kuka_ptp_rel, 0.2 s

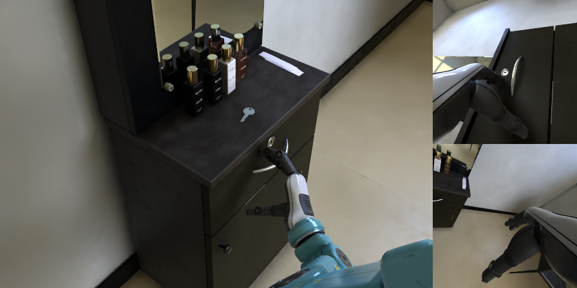R joints 126 33 -79 119 68 -97 83, 582 -94 829, 0 0 -100, 100 0 0, 96, tips 15 -12 123, 21 106 124, 4 106 125. L joints 51 20 -67 50 -80 -69 97, 690 303 457, 68 65 -33, -65 35 -67, 96, tips 15 12 123, 21 -106 124, 4 -104 125. Torso joints 25. Camera 47 436 1186, 72 -6 -69, -9 -100 -2

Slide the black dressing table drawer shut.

R: PTP_REL {A1 0.03, A2 0.06, A3 0.04, A4 0.12, A5 0.03, A6 -0.03, A7 0.05}
L: PTP_REL {A1 -0.99, A2 0.49, A3 0.86, A4 3.27, A5 1.15, A6 -0.66, A7 -2.17}
L: SET_thumb({thumb_x 0.0, thumb_y -1.0, thumb_z 0.0})
L: SET_index({index_x 0.0, index_y 1.0, index_z 0.0})
L: SET_middle({middle_x 0.7, middle_y 2.0, middle_z -0.7})
